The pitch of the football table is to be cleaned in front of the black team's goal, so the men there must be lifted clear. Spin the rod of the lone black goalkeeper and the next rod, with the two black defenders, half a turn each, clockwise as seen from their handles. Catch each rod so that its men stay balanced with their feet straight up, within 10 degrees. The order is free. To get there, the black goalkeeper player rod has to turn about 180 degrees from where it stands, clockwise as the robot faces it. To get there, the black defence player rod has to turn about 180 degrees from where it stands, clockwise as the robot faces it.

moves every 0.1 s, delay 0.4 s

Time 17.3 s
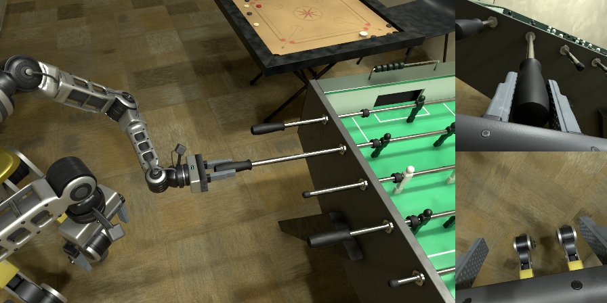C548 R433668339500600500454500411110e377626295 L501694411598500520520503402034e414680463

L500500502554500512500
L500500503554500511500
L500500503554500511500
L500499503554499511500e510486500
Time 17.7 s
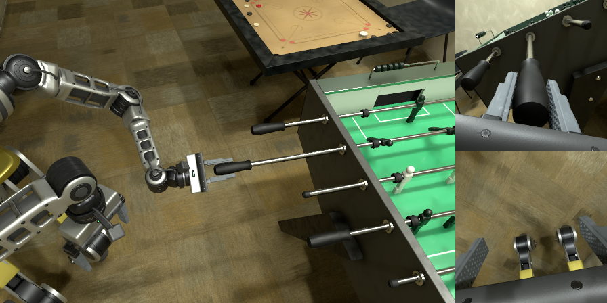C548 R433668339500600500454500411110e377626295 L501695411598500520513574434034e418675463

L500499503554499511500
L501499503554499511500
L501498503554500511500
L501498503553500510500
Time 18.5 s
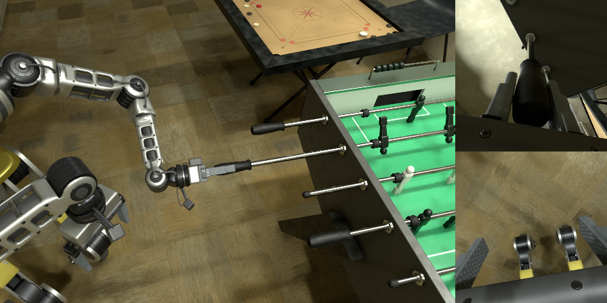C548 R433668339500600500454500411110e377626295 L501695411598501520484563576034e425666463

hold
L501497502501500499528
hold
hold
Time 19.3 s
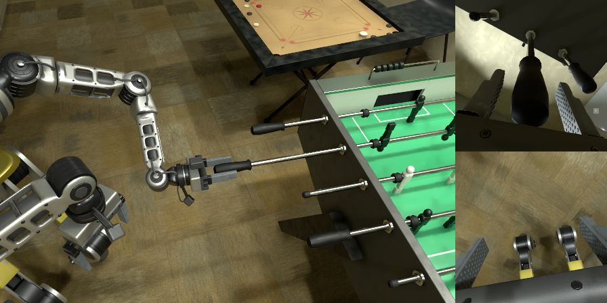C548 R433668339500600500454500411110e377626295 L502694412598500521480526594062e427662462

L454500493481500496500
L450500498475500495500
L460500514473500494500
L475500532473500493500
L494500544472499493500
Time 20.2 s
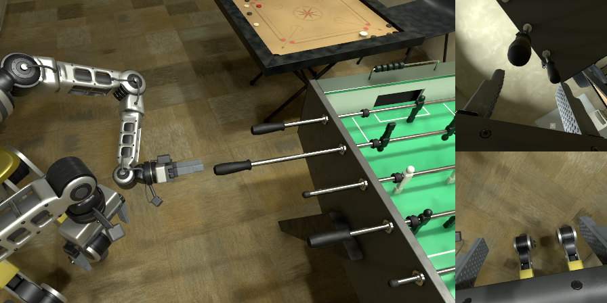C548 R433668339500600500454500411110e377626295 L477695419598500520486572568062e418665476

L541500530472500494500
L544501524472500495500
L547500520473500495500
L535500512480500496500
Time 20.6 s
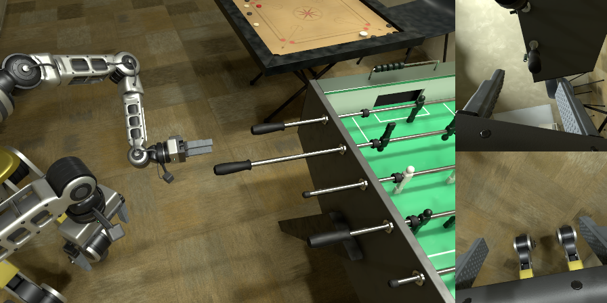C548 R433668339500600500454500411110e377626295 L489695437598499520494594533062e415657485

L515500504491500498500
L503500500
hold
L500500499
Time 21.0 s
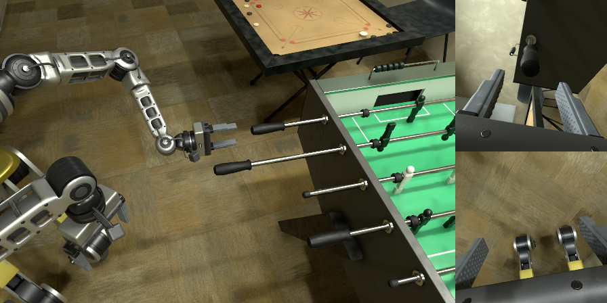C548 R433668339500600500454500411110e377626295 L509695447598500521502600493062e416657483

hold
hold
L500500499
hold
hold
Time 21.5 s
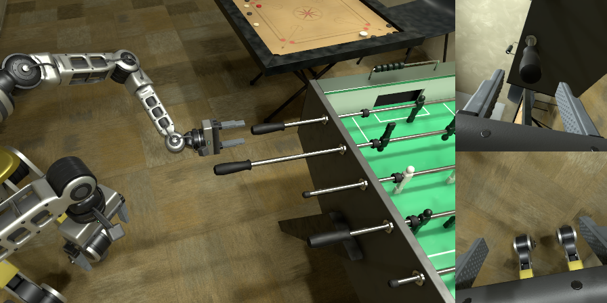C548 R433668339500600500454500411110e377626295 L510695448598500520503599489062e416657483

L503500500500500500497
L518500504
L533499508500500500494
L537499509
L533500508500500500495e512502484
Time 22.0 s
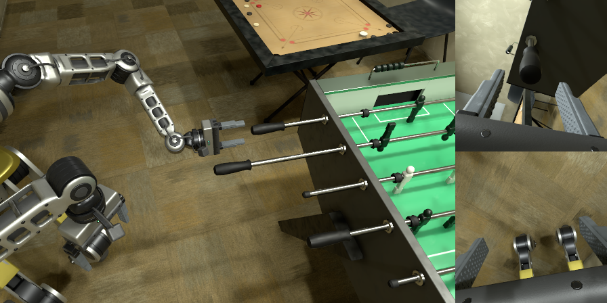C548 R433668339500600500454500411110e377626295 L511695447598500520503599489060e416658483

L524500506
L516500504
hold
L502500500
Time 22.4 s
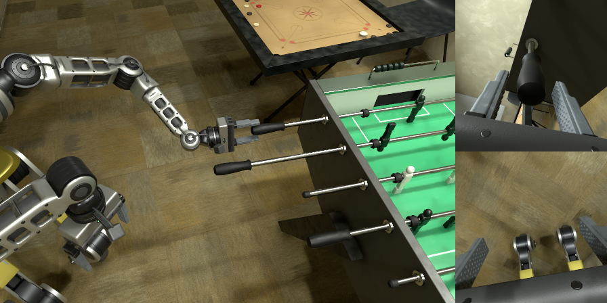C548 R433668339500600500454500411110e377626295 L525695451598499520503599489049e420660476

hold
L500500500500500501460
L500500500500500501460
L500500500499500500460
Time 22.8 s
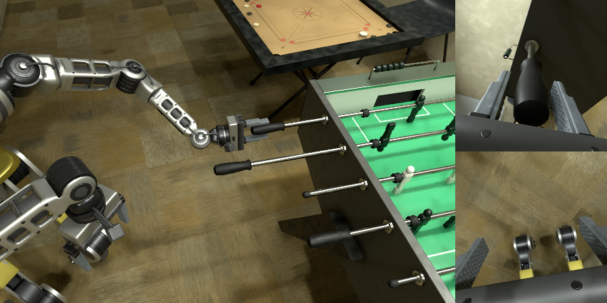C548 R433668339500600500454500411110e377626295 L530694452598499520503599489049e422660474

L500499500499500499490
L500499500503500500490
L500499500519500504490
L500499500536500507500
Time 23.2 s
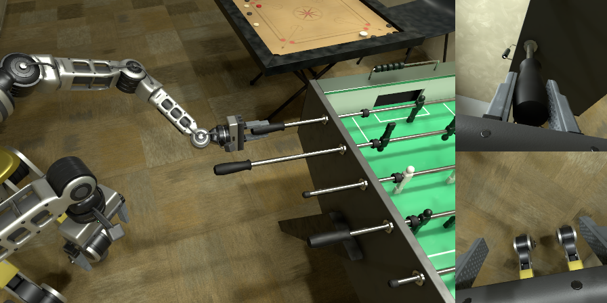C548 R433668339500600500454500411110e377626295 L530695452598500520502599489034e422660474

L500499500546500510500
L500499500551500511500
L500499500553500511500
L500498500553501511500
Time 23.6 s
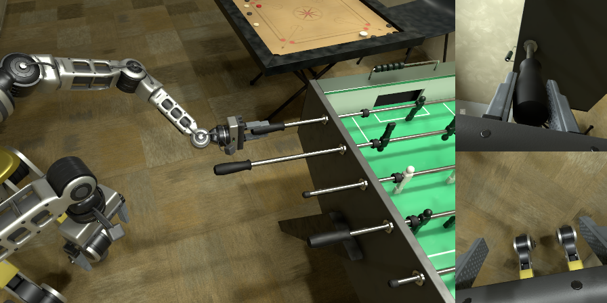C548 R433668339500600500454500411110e377626295 L530695452598500520496599516034e423659474

L501498499553501511500e505490498
L501498499553501511500
L500498498553501511500
L500497498553501511500
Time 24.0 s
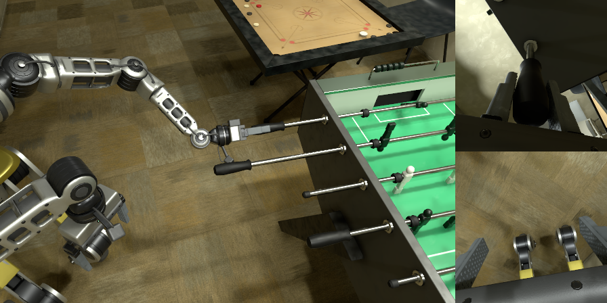C548 R433668339500600500454500411110e377626295 L530695452598501521483557581034e424657473

L500498498553501511500
L500498497553501511500
L500498497553501512500
L500498497553501512500e506490496
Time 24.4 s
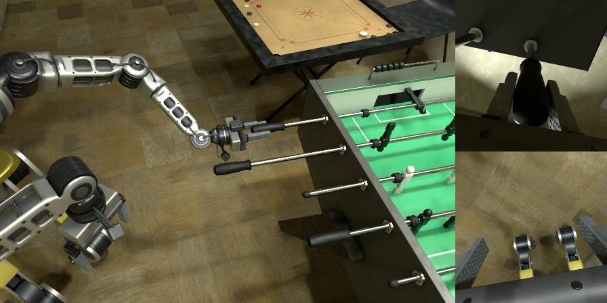C548 R433668339500600500454500411110e377626295 L530695452598500521480478595034e426653472

L500498497549501511500
L501499496542501510500
L501499496526500506500
hold
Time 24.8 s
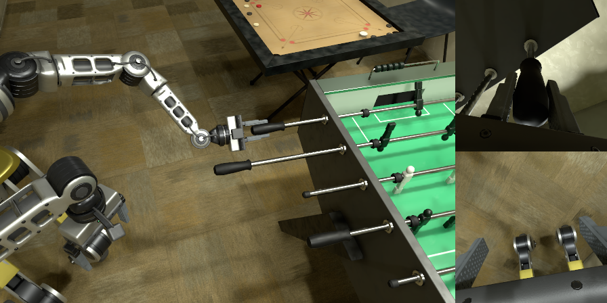C548 R433668339500600500454500411110e377626295 L530695452598500521489414550034e428650471

hold
L500499496
L500499496499501500528
hold
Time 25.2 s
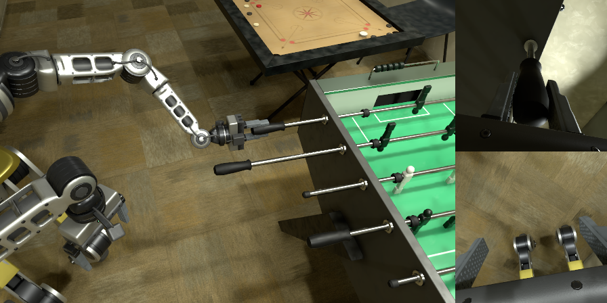C548 R433668339500600500454500411110e377626295 L530695453598500521498401511034e429648470

hold
hold
L496501499500500500526
L480501496
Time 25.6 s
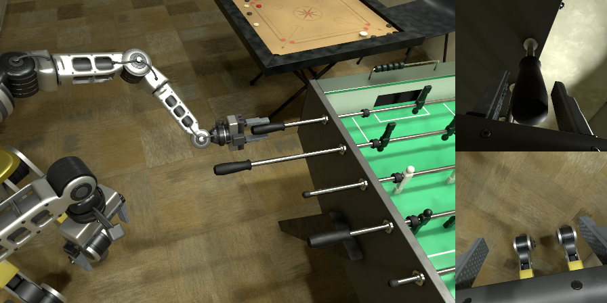C548 R433668339500600500454500411110e377626295 L530694452598500520497401511062e429648470

L462501493500500500522
L452500491
L450500490
L455500491
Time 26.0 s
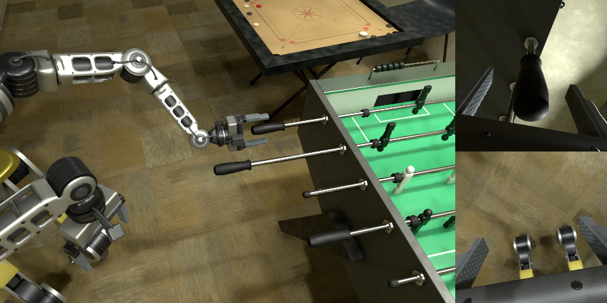C548 R433668339500600500454500411110e377626295 L526695451598500520498401511088e428648472

L464500493
L479500496
hold
hold
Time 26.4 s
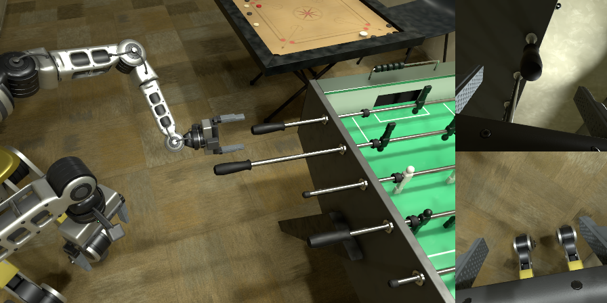C548 R433668339500600500454500411110e377626295 L506694447598500520498401511110e423646481

hold
hold
hold
L500501500
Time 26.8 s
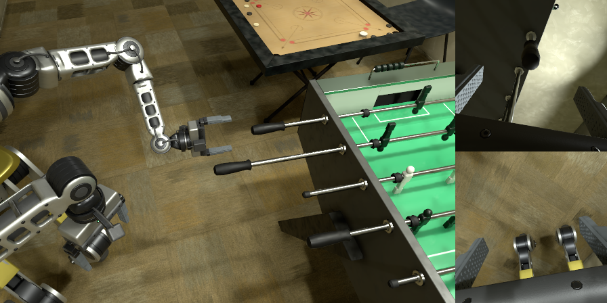C548 R433668339500600500454500411110e377626295 L500694446598500520498401511110e421646482

hold
hold
hold
hold
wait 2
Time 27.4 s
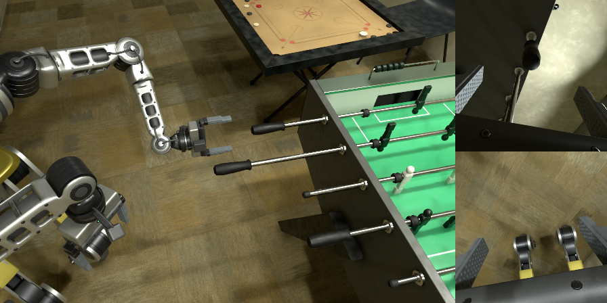C548 R433668339500600500454500411110e377626295 L500695446598500520498401511110e422646482

hold
hold
hold
hold
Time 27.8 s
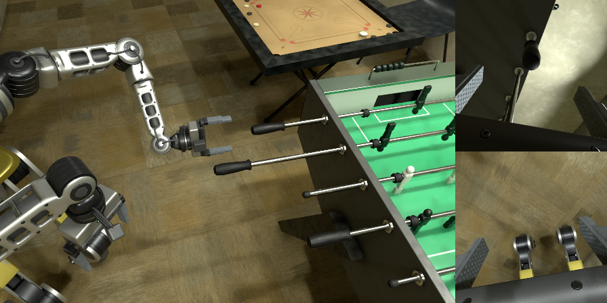C548 R433668339500600500454500411110e377626295 L500695446598500520498401511110e422646482

hold
hold
hold
hold
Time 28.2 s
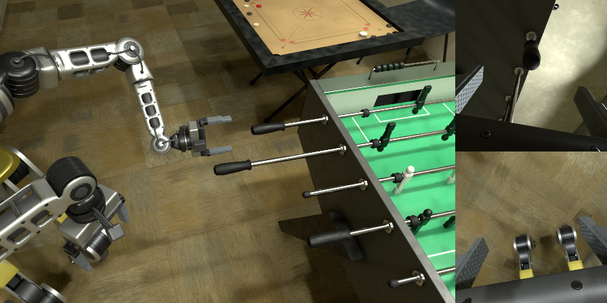C548 R433668339500600500454500411110e377626295 L500695446598500520498401511110e422646482

done
